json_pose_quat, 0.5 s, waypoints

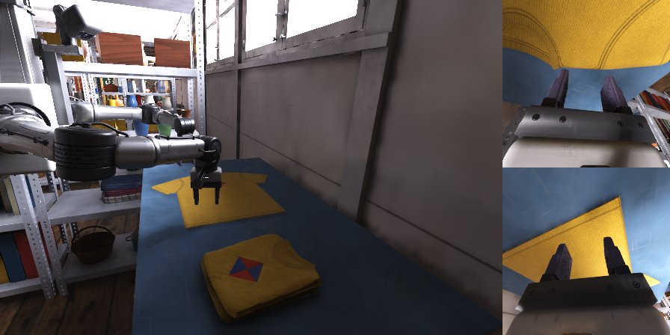R 544 -350 81, 0 0 -100, -97 25 0, 54. L 533 67 85, 0 0 -100, -97 -25 0, 55. Base. Camera 399 -1081 437, 36 88 -31, 93 -37 3
{"right": {"position": [0.544, -0.350, 0.081], "rotation": [0.000, -0.613, 0.790, 0.002], "gripper": 0.054}, "left": {"position": [0.533, 0.067, 0.085], "rotation": [0.000, 0.790, -0.613, -0.002], "gripper": 0.055}, "base": [0.000, 0.000, 0.000]}

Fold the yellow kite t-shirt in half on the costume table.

{"right": {"position": [0.549, -0.364, 0.047], "rotation": [-0.001, -0.707, 0.707, 0.000], "gripper": 0.050}, "left": {"position": [0.550, 0.066, 0.048], "rotation": [0.001, 0.706, -0.708, 0.002], "gripper": 0.052}}
